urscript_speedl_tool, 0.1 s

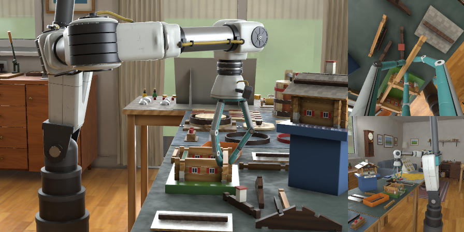R 129 313 1276, -1 100 -1, -99 -1 10, 26, tips 0 -7 199, 22 14 200, -22 14 199. Base. Camera 425, 0 16 99, 100 -1 0

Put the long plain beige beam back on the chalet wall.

speedl(in_tool([-0.220, -0.013, -0.041, 0.00, 0.00, 0.00]), a=5)
rq_move(238)
set_thumb([0.000, 0.000, 0.000])
set_index([0.000, 0.000, 0.000])
set_middle([0.000, 0.000, 0.000])
set_base([0.000, 0.000, 0.00])
